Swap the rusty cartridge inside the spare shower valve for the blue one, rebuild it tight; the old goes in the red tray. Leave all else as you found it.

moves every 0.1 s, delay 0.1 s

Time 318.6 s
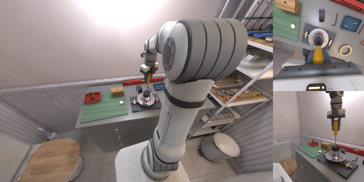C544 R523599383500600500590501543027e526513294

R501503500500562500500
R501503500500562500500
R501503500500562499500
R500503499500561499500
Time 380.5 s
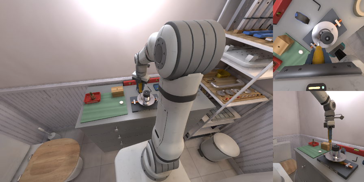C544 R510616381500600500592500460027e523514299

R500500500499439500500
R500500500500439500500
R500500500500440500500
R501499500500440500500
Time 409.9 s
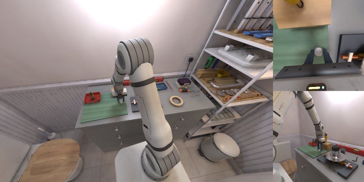C544 R469652381500600500598500520031e501527323

R517452500
R526456501
R534461502500501500500
R542469501
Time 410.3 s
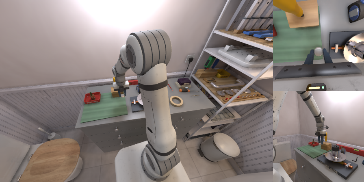C544 R476633381500600500598500519031e509520313

R547478501500502500500
R551485501500502499500
R552490502499502499500
R552493502500502499500
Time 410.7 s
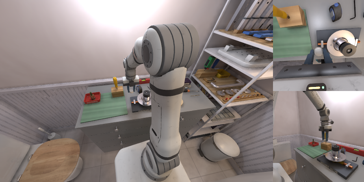C544 R495622382499600500599501517031e518516304

R551495502
R545497501500501499500
R535500501
R523503501
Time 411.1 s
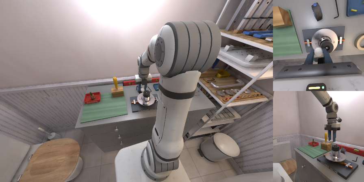C544 R516620382500600500599500515031e524515301

R512505501
R505505500500500500500
R502503500
hold
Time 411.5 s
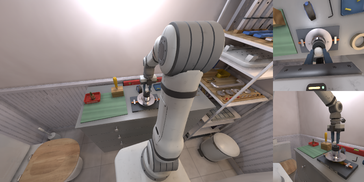C544 R522621382500600500599500515031e526515302

hold
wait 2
R500504500
R500509500
R500511501
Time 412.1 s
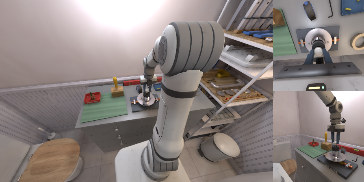C544 R523622382500600500599500515031e526515303

R500510501
R500508500
R499507499
R499508499
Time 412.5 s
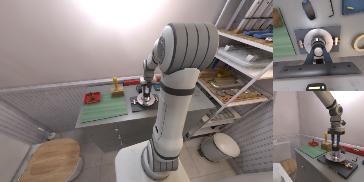C544 R523626383500600500599500515031e526516305

R499510499
R499510499
hold
R499508499
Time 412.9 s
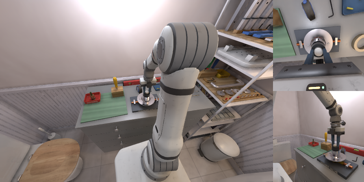C544 R523626383500600501599500515031e526516306

R499505499
R499502499
R499500499
R499499499
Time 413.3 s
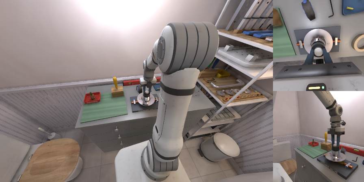C544 R523626383500600501599500515031e526516305

hold
hold
R499499499499500500529
hold
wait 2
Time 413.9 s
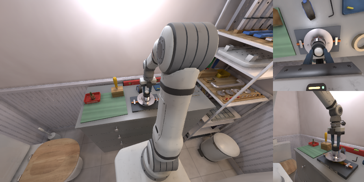C544 R522626383500600500599500515040e526516305

hold
hold
R500495500
R500487500
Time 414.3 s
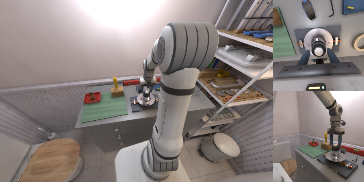C544 R522626382500600500599500515060e526516305

R500475500
R500464498
R502459492
R503460482
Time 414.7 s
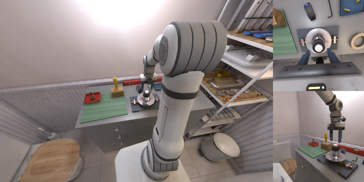C544 R522617382500600500599500515060e526515300

R505468471
R506480462
R506490462
R505495469
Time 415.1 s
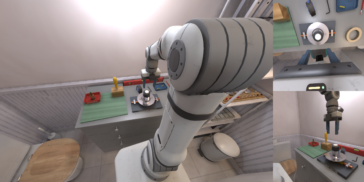C544 R524603371500600500599500515060e527512284

R504498479500500500500
R503499487
R501499493
hold
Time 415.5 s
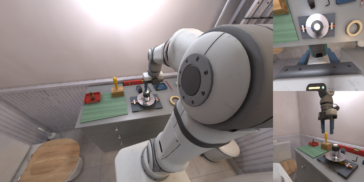C544 R526602361500600500599500515060e527512273

R500500500
hold
hold
hold
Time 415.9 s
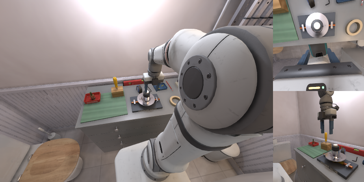C544 R526602361500600500599500515060e527512273

hold
hold
hold
hold
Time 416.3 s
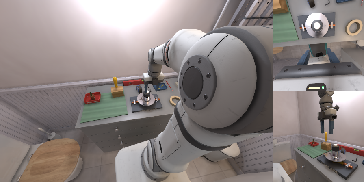C544 R526602361500600500599500515060e527512273

done
